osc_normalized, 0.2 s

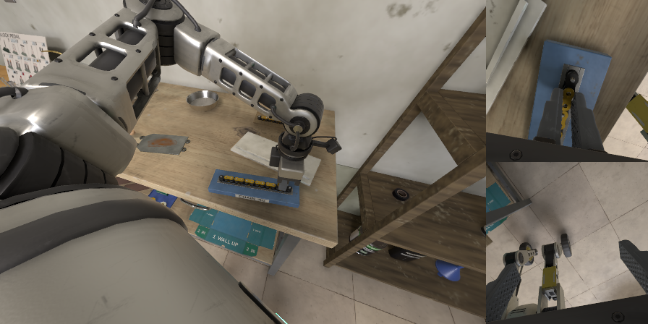R 373 -279 235, 0 0 -100, 0 -100 0, 110. L 377 132 51, 0 0 -100, -89 -46 -1, 11. Base. Head 39 48. Camera 102 49 429, 53 42 -74, 62 -78 0

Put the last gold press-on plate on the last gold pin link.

[0.000, 0.000, 0.000, 0.000, 0.000, 0.000, -1.00, -0.001, 0.001, -0.010, 0.000, 0.000, 0.000, 0.99, 0.000, 0.000, 0.000, 0.000, 0.000]
